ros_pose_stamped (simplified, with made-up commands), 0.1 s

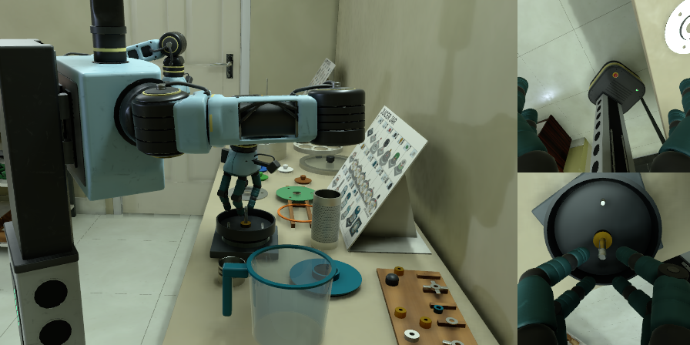R 310 -42 97, -4 6 -100, -87 -50 0, 26, tips 19 -22 131, 19 20 131, -19 18 131, -19 -17 131. L 318 371 205, -1 0 -100, 58 -81 0, 112, tips 19 81 122, 19 -80 122, -19 -81 122, -19 80 122. Base. Camera -199 -992 521, 48 82 -31, 87 -50 2
right_pose: {position: {x: 0.3102, y: -0.0418, z: 0.0968}, orientation: {x: -0.866, y: 0.499, z: 0.032, w: 0.019}}
right_gripper: {position: 0.0256}
right_thumb: {thumb_x: 0.0186, thumb_y: -0.0216, thumb_z: 0.1309}
right_index: {index_x: 0.0186, index_y: 0.0202, index_z: 0.1310}
right_middle: {middle_x: -0.0186, middle_y: 0.0175, middle_z: 0.1310}
right_ring: {ring_x: -0.0186, ring_y: -0.0174, ring_z: 0.1310}
left_pose: {position: {x: 0.3177, y: 0.3711, z: 0.2048}, orientation: {x: 0.952, y: 0.306, z: -0.003, w: 0.000}}
left_gripper: {position: 0.1117}
left_thumb: {thumb_x: 0.0185, thumb_y: 0.0809, thumb_z: 0.1220}
left_index: {index_x: 0.0186, index_y: -0.0804, index_z: 0.1220}
left_middle: {middle_x: -0.0186, middle_y: -0.0808, middle_z: 0.1217}
left_ring: {ring_x: -0.0186, ring_y: 0.0798, ring_z: 0.1223}
base: {forward: 0.0000, left: 0.0000, turn_left: 0.000}

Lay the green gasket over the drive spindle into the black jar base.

right_pose: {position: {x: 0.3119, y: -0.0520, z: 0.1313}, orientation: {x: -0.866, y: 0.499, z: 0.032, w: 0.016}}
right_gripper: {position: 0.0334}
right_thumb: {thumb_x: 0.0186, thumb_y: -0.0248, thumb_z: 0.1309}
right_index: {index_x: 0.0186, index_y: 0.0253, index_z: 0.1314}
right_middle: {middle_x: -0.0186, middle_y: 0.0247, middle_z: 0.1313}
right_ring: {ring_x: -0.0186, ring_y: -0.0253, ring_z: 0.1313}
left_pose: {position: {x: 0.3699, y: 0.3323, z: 0.1859}, orientation: {x: 0.922, y: 0.388, z: -0.001, w: 0.000}}
left_thumb: {thumb_x: 0.0182, thumb_y: 0.0734, thumb_z: 0.1264}
left_index: {index_x: 0.0186, index_y: -0.0706, index_z: 0.1270}
left_middle: {middle_x: -0.0186, middle_y: -0.0709, middle_z: 0.1268}
left_ring: {ring_x: -0.0186, ring_y: 0.0705, ring_z: 0.1274}
base: {forward: 0.0001, left: -0.0001, turn_left: 0.000}
